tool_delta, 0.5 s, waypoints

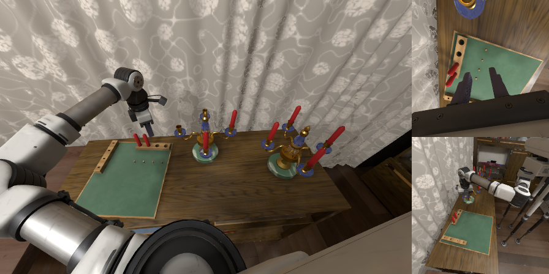R -237 440 451, 0 100 1, 48 1 -88, 34. Base. Camera 1445, 0 73 69, 100 0 0

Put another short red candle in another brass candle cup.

R470397547499499501500 B500500500
